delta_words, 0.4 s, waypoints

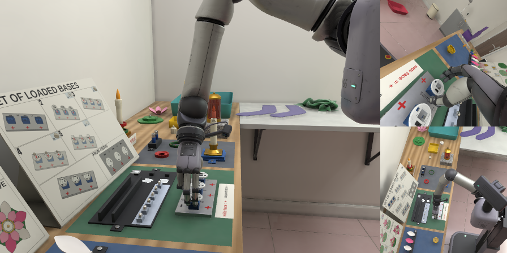R 5 313 616, 1 100 0, -14 0 -99, 47, tips 12 10 105, 20 69 106, 5 69 106, -8 34 55. Base. Camera 353, 0 25 97, 100 1 0

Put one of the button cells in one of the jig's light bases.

R up 26t500499500m500500500r500500500 B500500500
